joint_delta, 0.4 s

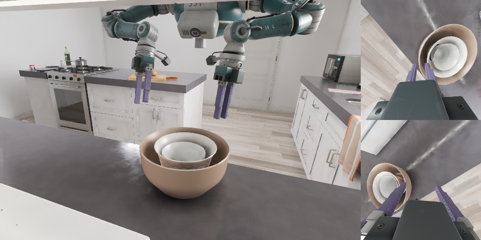R joints 56 42 -84 114 -141 75 -62, 362 -125 209, 39 6 -92, -61 -73 -31, 80. L joints 62 40 -85 99 62 -72 121, 359 143 192, 14 -8 -99, 86 -49 16, 22. Torso joints 852. Camera 939 226 391, -88 -32 -36, -35 94 2

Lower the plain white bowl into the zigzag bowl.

R500499499500499500501500 L473696506682502515494554
